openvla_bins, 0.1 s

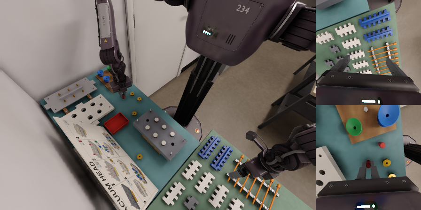R -213 -62 870, -9 55 83, 84 -41 36, 12. L 330 245 547, -10 55 83, 92 -28 29, 110. Base. Camera 740, 9 -55 -83

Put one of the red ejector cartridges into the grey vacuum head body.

129 126 124 128 128 128 1 128 128 128 128 128 128 255 128 128 128
